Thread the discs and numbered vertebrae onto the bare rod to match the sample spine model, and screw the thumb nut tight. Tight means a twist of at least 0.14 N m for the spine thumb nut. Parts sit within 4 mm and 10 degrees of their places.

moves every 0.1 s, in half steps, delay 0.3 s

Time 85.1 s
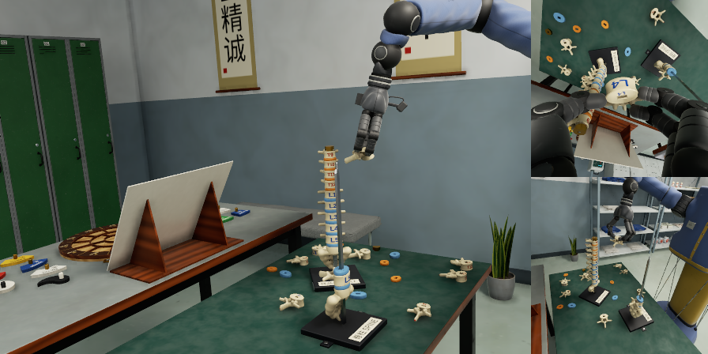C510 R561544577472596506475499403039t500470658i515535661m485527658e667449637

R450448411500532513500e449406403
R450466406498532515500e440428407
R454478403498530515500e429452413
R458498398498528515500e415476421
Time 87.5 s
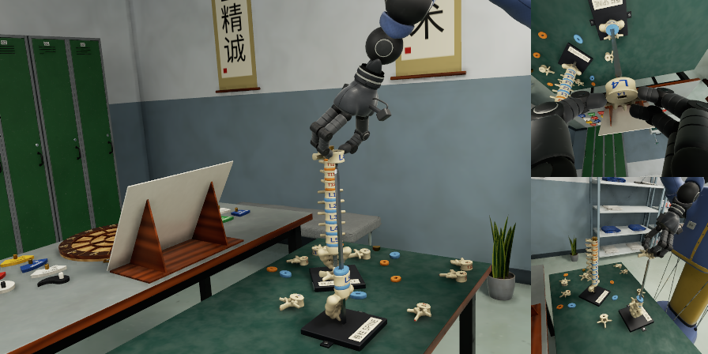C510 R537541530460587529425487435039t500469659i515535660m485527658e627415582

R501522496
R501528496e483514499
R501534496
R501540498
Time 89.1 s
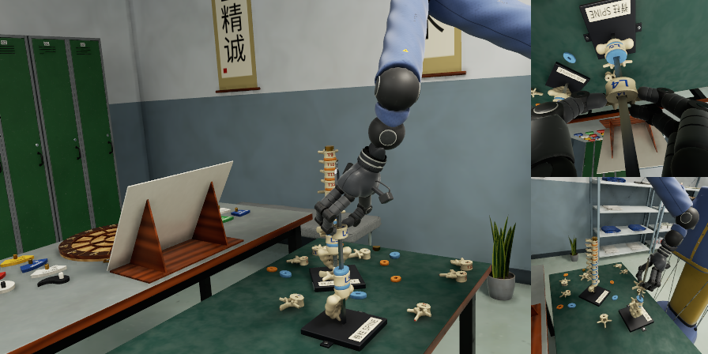C510 R537590529460587529425487435039t500469659i515535660m485527658e600444581

R501538498
R501524498
R501512498
R501506498
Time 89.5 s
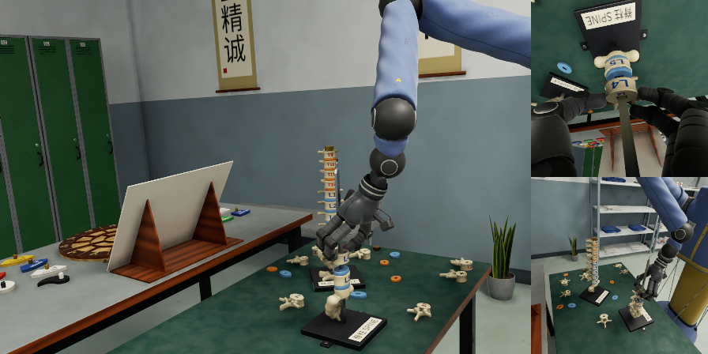C510 R537603529460587529425487435039t500469659i515535660m485527658e594454580

hold
hold
hold
Rt500502499i500497499
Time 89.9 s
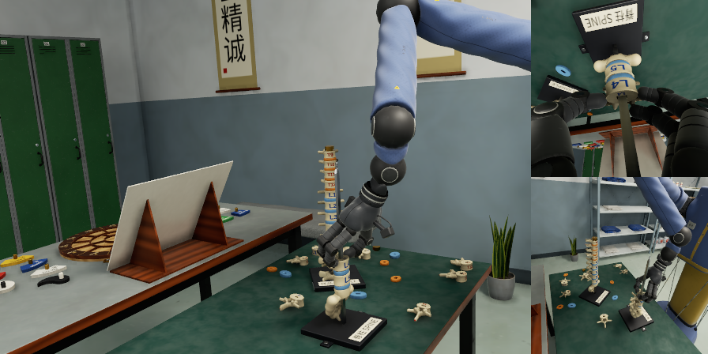C510 R537605529459587529425486435039t500470659i515535660m485527658e593456580

R499500498t500500499i500499500
Rt500498500i500501503m500502500
R501496498t500497500i500502504m500503500
R503490495t500496500i500501504m500505500
R505484494t500497500i500502504
R508472491t500497502m500504502e509478495
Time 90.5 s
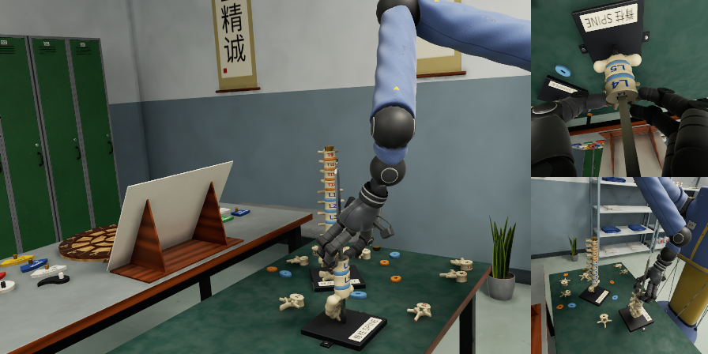C510 R537605529459587529425486435042t500468658i515537663m485528659e593456581

R513460488502498499500i500499499m500504503e515466495
R523444480501492496500i500497495e526456503
R535432477500486494500i500497496e538448514
R546418480499482490500e553438523
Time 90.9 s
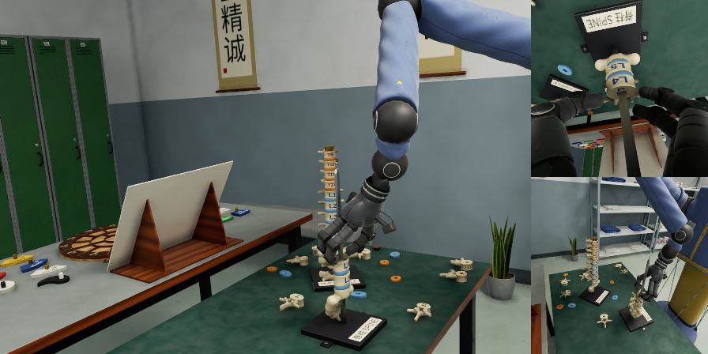C510 R539600528459587529425486435050t500464660i515539666m485533660e595451579

R557416489500478485500m500501500e568438538
R566430517499474484500e586452570
R568452550499472484500e601472599
R562476579497472482500e610498621
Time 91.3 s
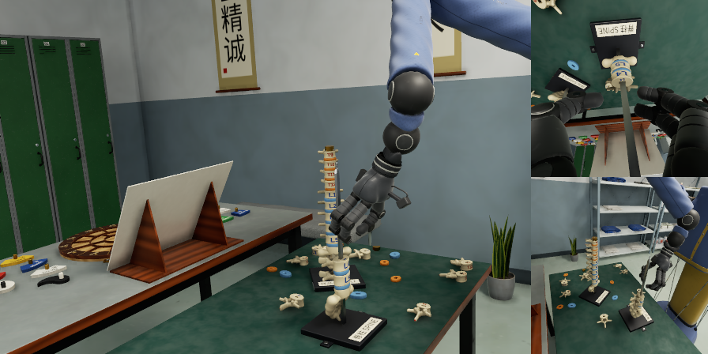C510 R548585525462589524433491426049t500464661i515536662m485535661e605438583

R555494596497472482500e613518629
R546508601497470482500e612534627
R541516600497468482500e611542616
R539520599495466485500e614546605
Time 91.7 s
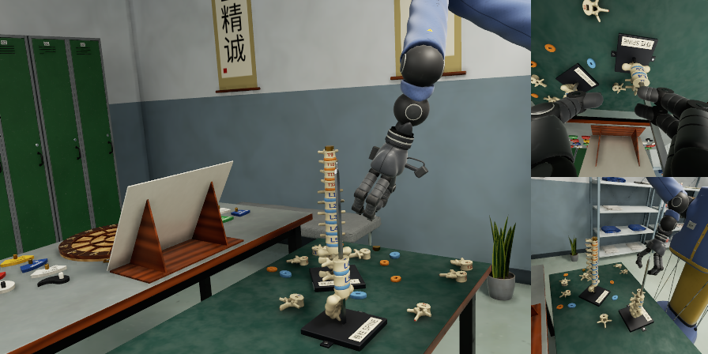C510 R561579539468593515449497414050t500463660i515536662m485535661e627435605

R537522600494466487500e612550593
R536526602494466487500e612550585
R534528603495466489500e609550575
R533530601494464494500e605552564
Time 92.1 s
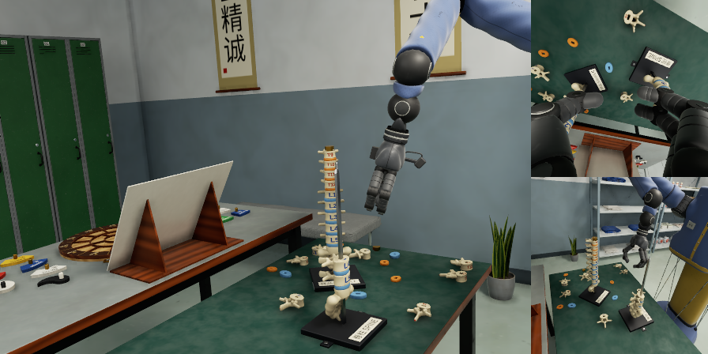C510 R569583561475597505472498404050t500463660i515536662m485535661e650444627

R534532598493464496500e601552555
R534534598493464498500e597552550
R532536597494466500500e597572552
R534540596494466502500e604608558
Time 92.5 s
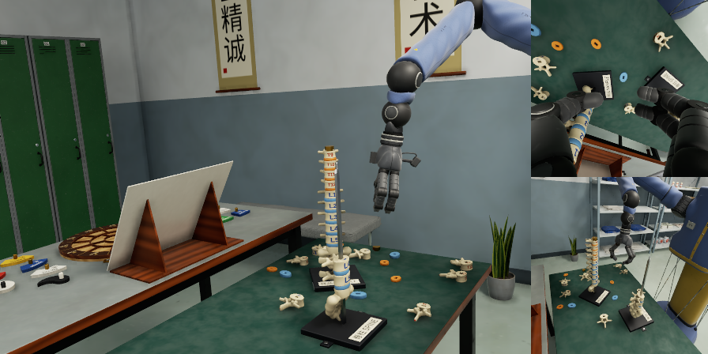C510 R576590582481598495497494400050t500463660i515536662m485535661e672454641

R536544598493466504500e603612550
R534544596494466508500e592588534
R533546592494466508500e584584527
R533550588495468510500
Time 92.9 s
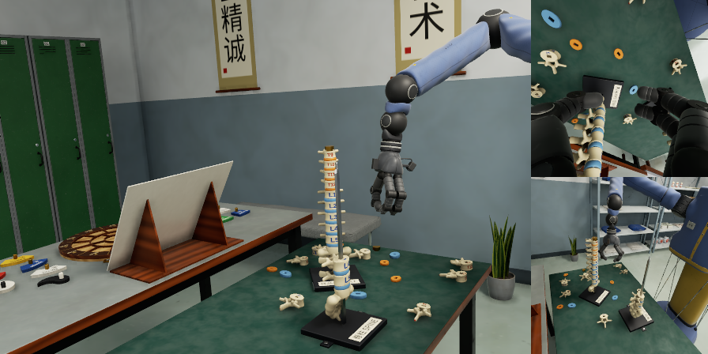C510 R583599603482597484522488403050t500463660i515536662m485535661e693472651

R535556587495470510500
R535558586495470512500e555568510
R534562582495472512500e547568509
R536572577495474510500
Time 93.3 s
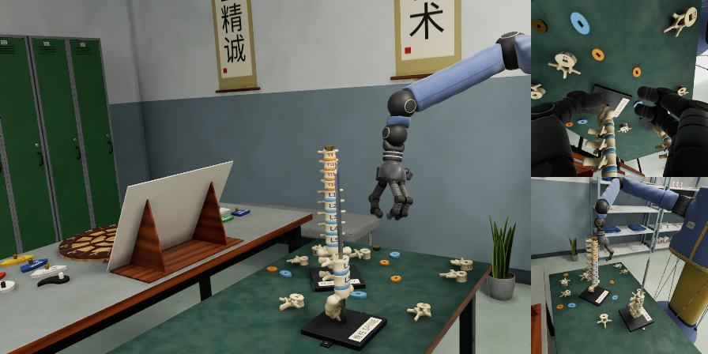C510 R590610622481595475545486412050t500463660i515536662m485535661e708486655

R531574568497476509500
R526570551499480509500e505552503
R521562533498484507500e503554503
R514548519499488504500
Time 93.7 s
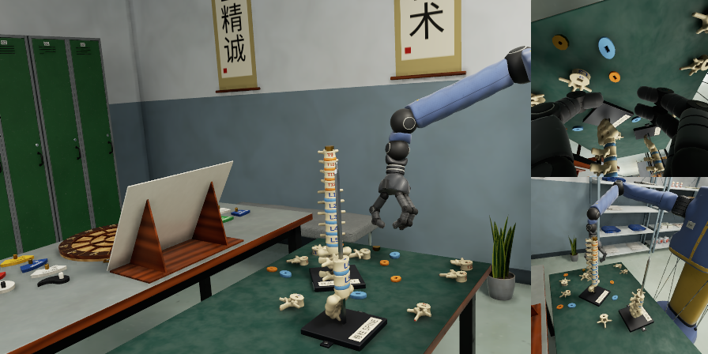C510 R597625638480592466563486423050t500463660i515536662m485535661e714498657

R507534508501492502500
R502520501
R501510498
R501502498501500502500
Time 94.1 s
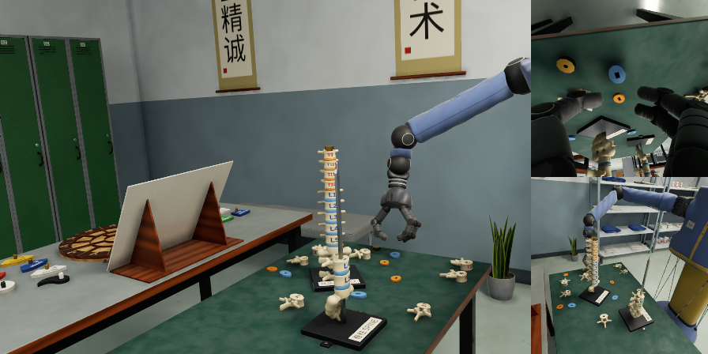C510 R600636644480591463570487430050t500463660i515536662m485535661e714505657

hold
hold
hold
R499506496t500505498i500495498m500495498
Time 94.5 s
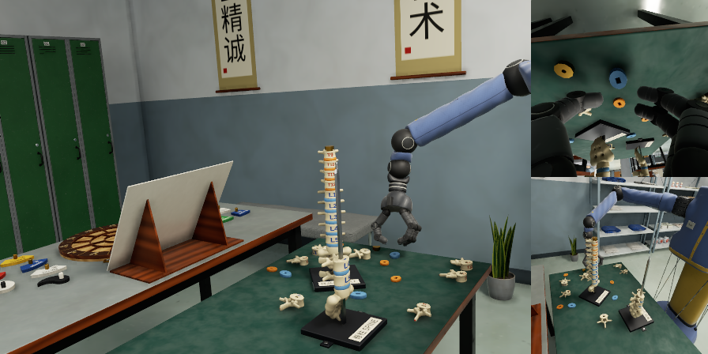C510 R600637644480591463571487430050t500463660i515536662m485535661e714506657

R499516496
R499530496m500496499
R499540498500498500500t500504500i500494500m500495500
R499534498t500505500i500495500m500495500
R501522498t500501500i500499500m500499500
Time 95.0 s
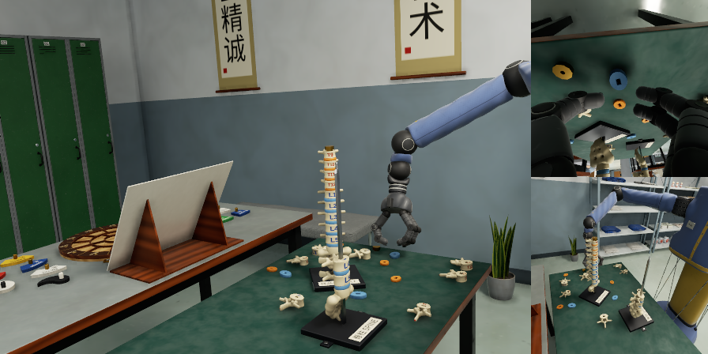C510 R600640644480591463571487430042t500468659i515532660m485531660e712508657

R501508498t500503499i500499499m500499499
R501504498t500499500i500499500m500499500
R499502498t500501499i500497499m500498499
Rt500502499i500496499m500496499
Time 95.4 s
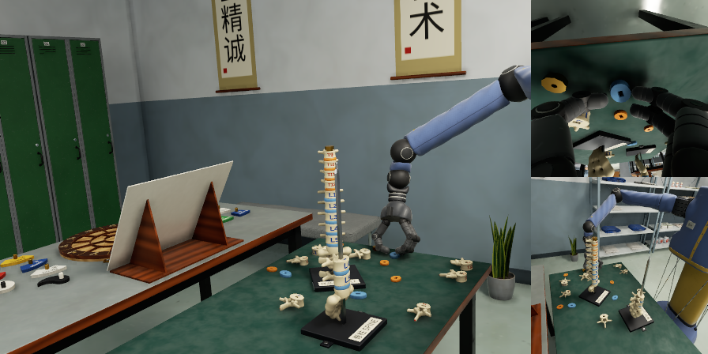C510 R599647644480590462571487431034t500471659i515528660m485528660e710511658

Rt500501500i500499500m500500501
Rt500502500i500499500m500499500
Rt500500501i500501501m500501501
hold
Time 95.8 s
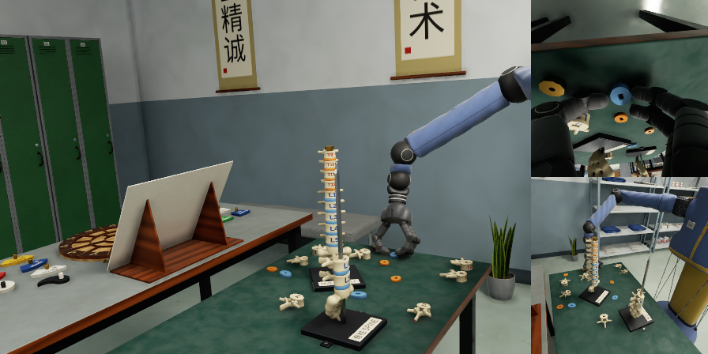C510 R599648644480590462571487431030t500473658i515525659m485525659e710511658

Rt500503500i500497501m500496500
R501498498t500505500i500496501m500495500
R501500498i500496500
Rt500499500i500501500m500495500
Rm500495500
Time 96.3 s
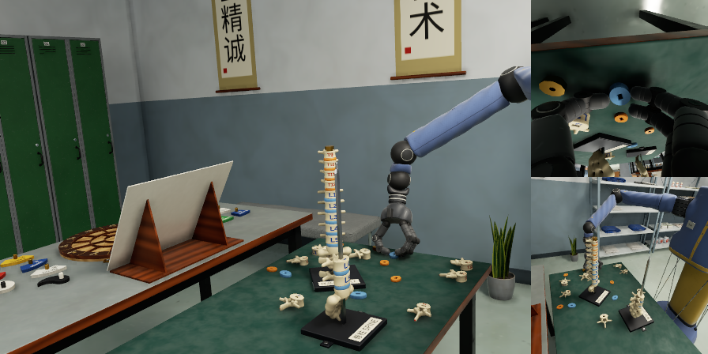C510 R599648644480590462571487431026t500475659i515524660m485523660e710511658

Rt500499499i500499500m500501500
Rt500502499i500498500m500501500
Rt500504499i500497500m500500499
hold
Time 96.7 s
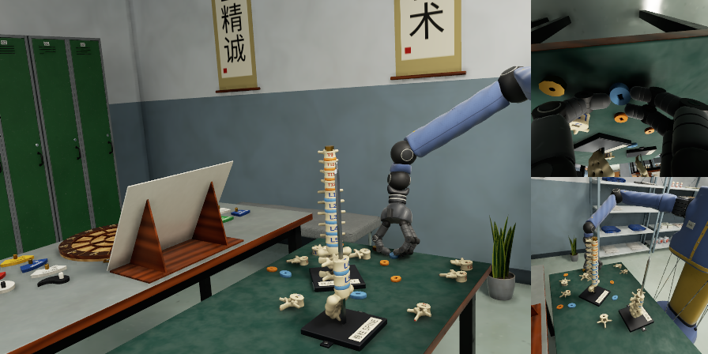C510 R599648644480591462571487431025t500474658i515525659m485518660e710511658

Ri500497500
R499498498
R499494498
R501488498
R501480496i500496499
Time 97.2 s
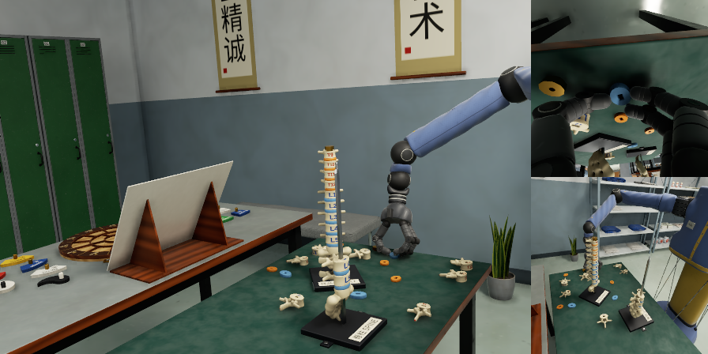C510 R599648644480591462571487431023t500476658i515524660m485519659e710511658

R497468490t500501500i500497499m500500501
R493458483500502500500e504484501
R486446467e502474501
R478436450500502500500t500502499i500497499
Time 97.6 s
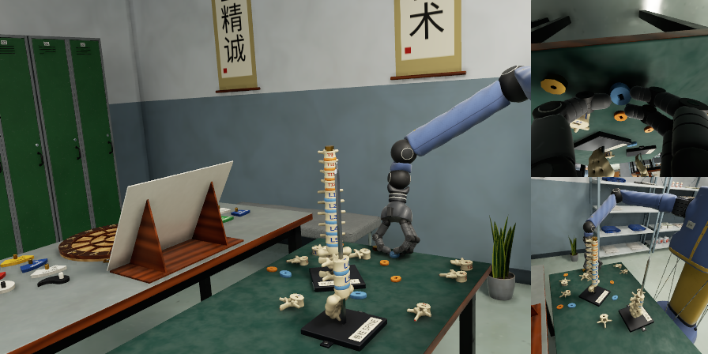C510 R599645643480590462571487431023t500476658i515524660m485519659e711510658

R472426435499502498500
R469420428499504498500
R466416423499504498500
R465416421498504499500
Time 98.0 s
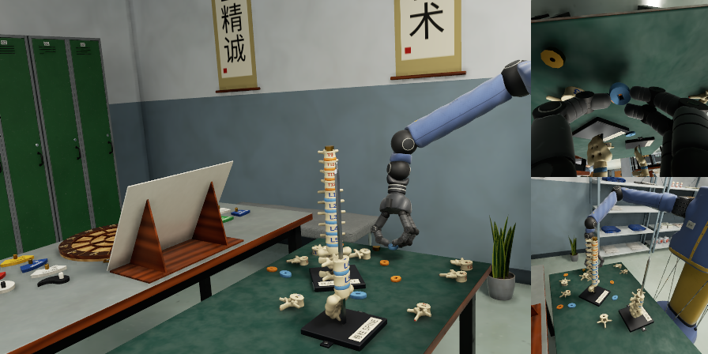C510 R596634636479591463570487430023t500476659i515524660m485519660e712504657

R466414423498504499500e483470499
R466416425498504499500e479466498
R466414425498504499500i500496499e479468498
R466412425498504499500t500503499m500499500e476470497
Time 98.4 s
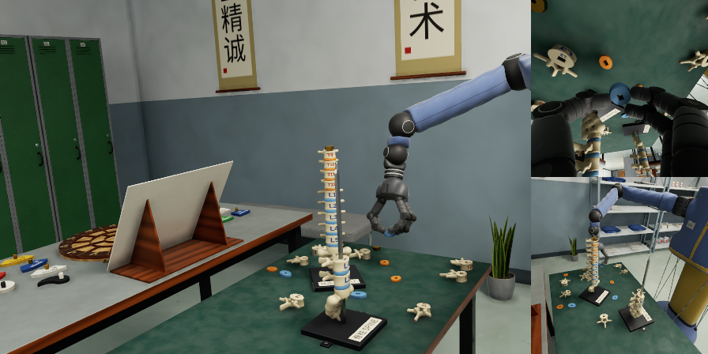C510 R589617620479591463568487427023t500476659i515524660m485519660e710499657

R467412426498504499500m500499499e476466497
R467410426498504501500i500495498e471466494
R468410428498504501500m500499499e473462494
R468410430498504499500e466462492
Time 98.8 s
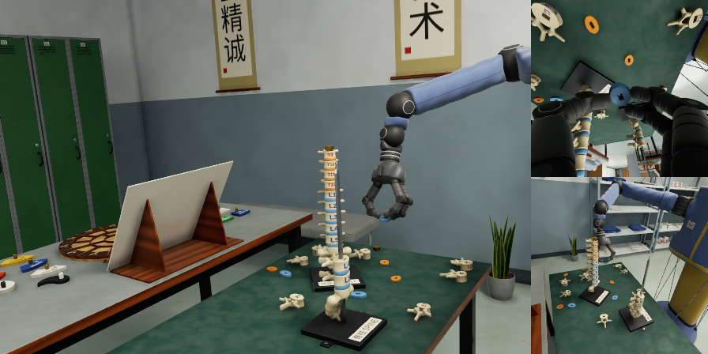C510 R583600605478591464565486425023t500476659i515524660m485519660e705491656

R466410431498506499500e464460490
R466410429e461458489
R466408429500504500500e460456487
R464408431500506500500e457456484
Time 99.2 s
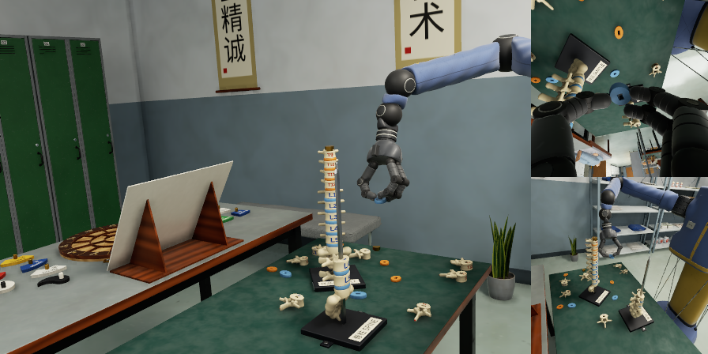C510 R576581591477590464562485423022t500476659i515524660m485518659e697482654

R464410430500506500500e457454482
R463412428499504498500e452452479
R461416426499504498500e447452477
R456416426500504500500
